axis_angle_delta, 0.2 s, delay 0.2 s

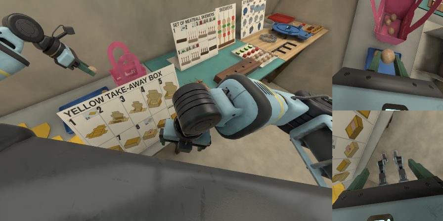R 291 -21 160, 0 0 -100, 0 -100 0, 110. L 552 433 206, 32 -31 -90, -68 -74 1, 36. Base. Camera 170 12 531, 55 9 -83, 16 -99 0

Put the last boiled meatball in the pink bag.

right position: 0.0 0.0 0.0
left position: 0.2 -0.5 0.4; rotation: -0.13 -0.31 -0.94 2.4; gripper: 3.4
base: 0.0 0.0 0.0
